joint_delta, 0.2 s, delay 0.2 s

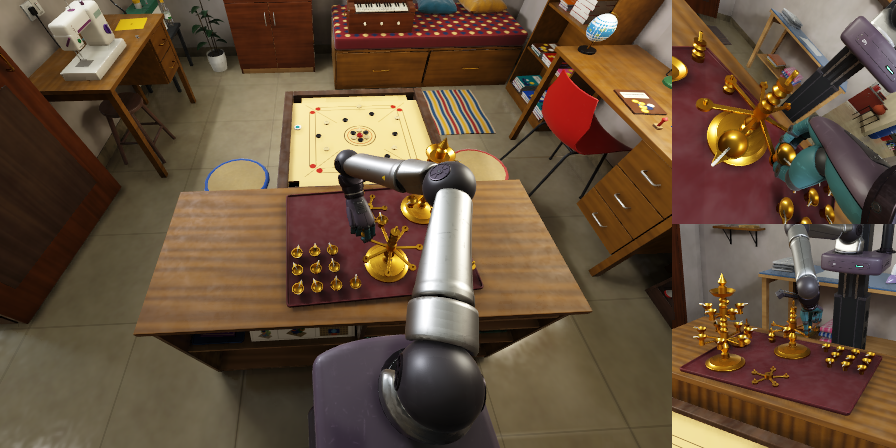R joints 19 86 54 59 127 -101 15, 534 3 913, -7 -1 -100, -97 -25 7, 12, tips 15 34 123, 23 61 125, 7 61 125, -10 43 56, -22 42 51. Torso joints 837. Base. Head -6 54. Camera 16 146 1713, 58 -6 -82, -10 -100 0

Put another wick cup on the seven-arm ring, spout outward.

R500503499499499502499488t501507498i499494498m500498499r500500500l500500500 B500500500 E500500
